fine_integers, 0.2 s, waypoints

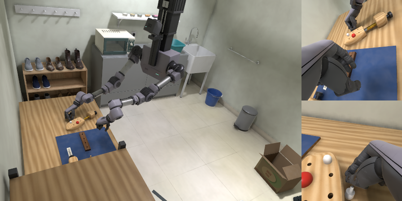R 717 -287 16, 25 43 -87, 86 -51 0, 0, tips 14 40 125, 21 49 125, 5 44 74, -11 40 66, -27 38 59. L 679 59 142, 0 1 -100, -26 97 1, 29, tips 15 -25 124, 22 -69 125, 5 -69 125, -11 -40 66, -27 -38 60. Base. Camera 1502 902 1200, -72 -43 -54, -60 78 18
71655,-28666,1562,-24425,-13962,-6490,0,1393,3954,12456,2054,4874,12500,500,4358,7366,-1128,3972,6581,-2713,3795,5863,67887,5927,14205,4138,-31126,-108,2862,1510,-2512,12412,2244,-6890,12517,500,-6859,12533,-1128,-3979,6605,-2711,-3794,5964,0,0,0

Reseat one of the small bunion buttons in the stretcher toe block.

71566,-28282,1406,-24379,-13778,-6588,56,1387,4166,12353,2054,5079,12502,500,4363,7295,-1138,3962,6580,-2717,3794,5872,67854,5985,14221,4140,-31127,-114,2878,1476,-2435,12429,2279,-6936,12527,500,-6872,12492,-1141,-3977,6614,-2738,-3788,5973,6,-4,1
